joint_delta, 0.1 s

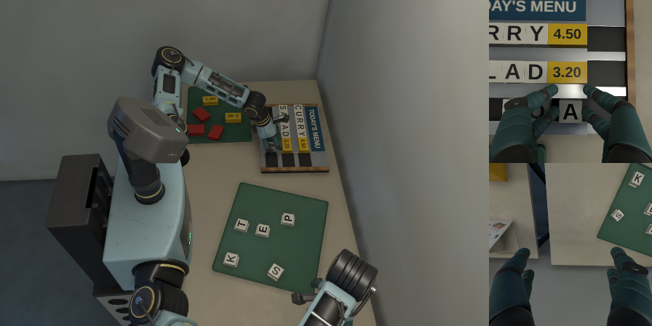R joints 121 60 -96 106 111 -106 -42, 427 -262 302, 0 0 -100, 0 100 0, 112, tips 19 -66 131, 19 66 131, -19 66 131, -19 -66 131. L joints 50 99 -73 118 76 -46 112, 418 435 41, 37 -2 -93, -6 -100 0, 35, tips 19 25 131, 19 -25 131, -19 -24 131, -19 24 131. Torso joints 683. Base. Camera 225 -491 1162, 5 60 -80, 100 -8 0

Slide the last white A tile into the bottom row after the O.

Rt500500500i500500500m500500500r500500500 L500499500500498501501510t500505500i500495500m500500499r500499499
